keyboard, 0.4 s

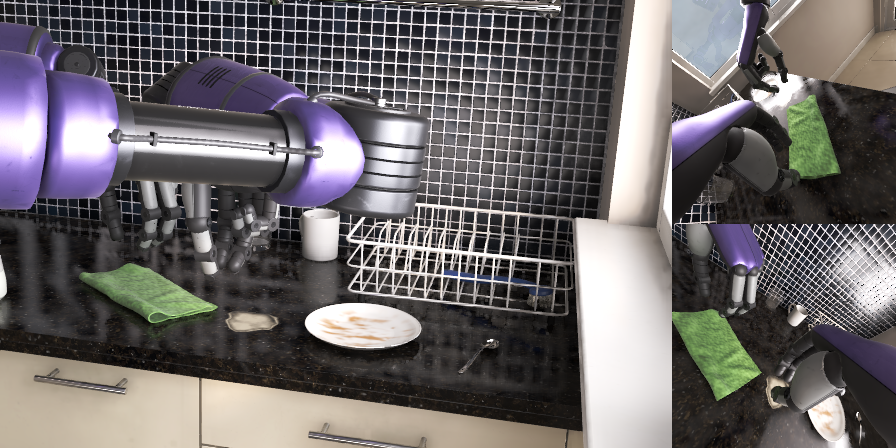R -181 502 1505, 0 100 0, 43 0 90, 24, tips 26 56 217, 41 107 219, 11 107 219, -17 70 116, -38 69 104. L -378 524 1726, 0 100 1, -85 -1 52, 59, tips 26 -40 218, 42 -124 220, 11 -125 219, -17 -70 116, -37 -68 105. Camera 614, 1 27 96, 100 -4 0

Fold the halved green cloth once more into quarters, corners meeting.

L> d25 f14 s66 e13
